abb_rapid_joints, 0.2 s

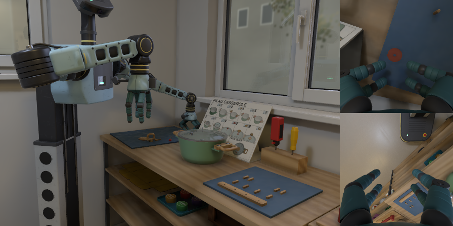R joints 72 78 -59 131 -84 103 143, 354 -278 290, 0 0 -100, 0 100 0, 65, tips 19 -41 131, 19 40 131, -19 40 131, -19 -40 131. L joints 38 68 -52 57 -99 71 137, 431 584 40, 0 0 -100, -89 46 -1, 34, tips 19 25 110, 19 -25 110, -19 -25 109, -19 25 110. Torso joints 744. Base. Camera 602 -1122 446, -17 97 -16, 98 18 1
T_ROB_R: MoveAbsJ [71.8,77.6,-58.6,131.4,-83.9,102.8,143.3], vmax, fine, tool0;
T_ROB_R: g_MoveTo 64.8;
T_ROB_R: Set_thumb [18.6,-40.5,131.0];
T_ROB_R: Set_index [18.6,40.4,130.9];
T_ROB_R: Set_middle [-18.6,40.3,130.8];
T_ROB_R: Set_ring [-18.6,-40.0,130.6];
T_ROB_L: MoveAbsJ [37.7,67.8,-51.7,57.3,-98.7,70.6,137.4], vmax, fine, tool0;
T_ROB_L: g_MoveTo 34.0;
T_ROB_L: Set_thumb [18.6,25.0,109.7];
T_ROB_L: Set_index [18.6,-25.2,109.7];
T_ROB_L: Set_middle [-18.6,-24.9,109.4];
T_ROB_L: Set_ring [-18.6,24.9,109.9];
Set_torso [743.9];
Set_base [0.0,0.0,0.0];

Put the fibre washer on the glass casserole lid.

T_ROB_R: Set_thumb [18.6,-40.7,131.0];
T_ROB_R: Set_index [18.6,40.7,130.9];
T_ROB_R: Set_middle [-18.6,40.6,130.8];
T_ROB_R: Set_ring [-18.6,-40.4,130.6];
T_ROB_L: MoveAbsJ [37.7,67.8,-51.7,57.3,-98.7,70.5,137.4], vmax, fine, tool0;
T_ROB_L: g_MoveTo 34.1;
T_ROB_L: Set_thumb [18.6,25.5,109.1];
T_ROB_L: Set_index [18.6,-25.7,109.1];
T_ROB_L: Set_middle [-18.6,-25.2,109.5];
T_ROB_L: Set_ring [-18.6,24.9,109.5];
